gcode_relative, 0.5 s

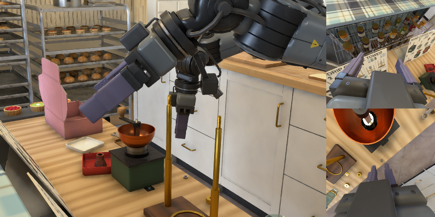R 214 -334 149, 11 -2 -99, -17 -99 0, 24. L 453 158 404, 75 -16 -64, -21 -98 0, 94. Base. Camera 469 706 564, -18 -93 -31, -98 19 1

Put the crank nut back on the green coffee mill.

T1 G91 G1 X-15.1 Y0.2 Z-66.4 A0.4 B5.3 C23.1 S24.3
